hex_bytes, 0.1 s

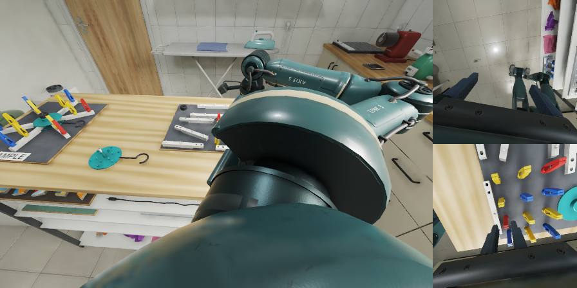R 100 359 442, -1 100 0, 4 0 100, 26. L -375 292 -257, 0 100 0, 43 0 90, 110. Base. Head -65 45. Camera 457, 0 70 71, 100 0 0

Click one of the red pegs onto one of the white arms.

7FA8058177F380280CC3A7FC8027FF800800800000800800800800800
